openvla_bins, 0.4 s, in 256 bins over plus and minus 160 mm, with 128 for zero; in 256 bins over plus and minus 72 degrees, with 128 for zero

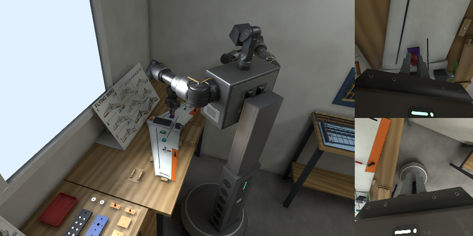R 348 -180 1770, -4 78 62, 97 -10 20, 12. L -41 -39 1726, -5 78 62, 77 42 -47, 17. Base. Camera 1116, 4 -78 -62

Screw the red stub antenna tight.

128 128 128 128 128 128 27 128 128 128 124 190 177 0 128 128 128
